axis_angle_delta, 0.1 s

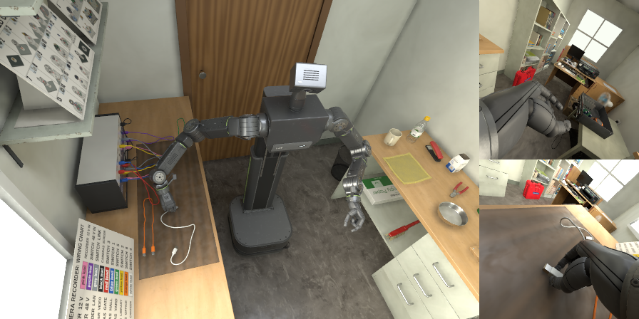R 186 -588 16, -2 7 -100, 95 31 0, 4, tips 13 27 104, 13 50 105, 6 37 56, -8 35 51, -18 34 45. L 501 181 202, 56 -74 -37, -76 -64 11, 13, tips 13 -21 104, 13 -57 105, 5 -36 63, -8 -34 55, -18 -33 50. Base. Camera 945 -485 1282, -63 18 -76, 19 98 8

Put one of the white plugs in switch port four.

right position: 0.4 0.4 0.0; rotation: 0.59 0.14 -0.79 12.5; gripper: 0.0; thumb: 0.0 0.5 -0.2; index: 0.1 -0.4 -0.1; middle: 0.0 0.0 0.0; ring: 0.0 0.0 0.0; little: 0.0 0.0 0.0
left position: 0.0 0.0 0.0; rotation: -0.67 0.74 -0.02 0.1; gripper: 1.3; index: 0.0 0.0 0.0; middle: 0.0 -0.1 -0.1; ring: 0.0 0.0 0.0; little: 0.0 0.0 -0.1
base: 0.0 0.0 0.0
